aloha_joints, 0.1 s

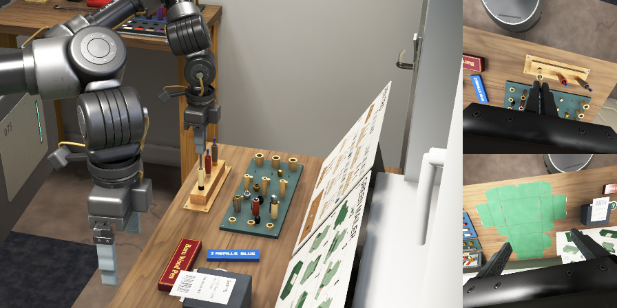R joints -20 146 30 92 -84 51 121, 458 -425 383, 0 0 -100, 0 100 0, 110. L joints 124 40 -119 125 -71 19 165, 439 277 153, -2 1 -100, 12 99 0, 5. Torso joints 672. Base. Camera 726 -1231 1022, -12 86 -50, 99 14 1
[2.170, 0.691, -2.074, 2.177, -1.240, 0.329, 2.873, 0.04, -0.356, 2.555, 0.524, 1.604, -1.461, 0.889, 2.108, 1.00, 0.672, 0.000, 0.000, 0.000]

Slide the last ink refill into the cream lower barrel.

[2.127, 0.694, -2.082, 2.183, -1.226, 0.279, 2.877, 0.00, -0.356, 2.555, 0.524, 1.604, -1.461, 0.889, 2.107, 1.00, 0.672, 0.000, 0.000, 0.000]
